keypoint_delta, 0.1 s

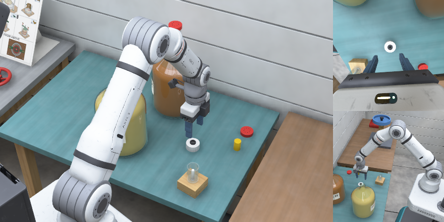R 77 1251 1319, 0 100 -1, 53 1 85, 62. Camera 1353, -1 67 75, 100 1 0

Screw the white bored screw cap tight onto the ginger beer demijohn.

R499517505502501500497500503
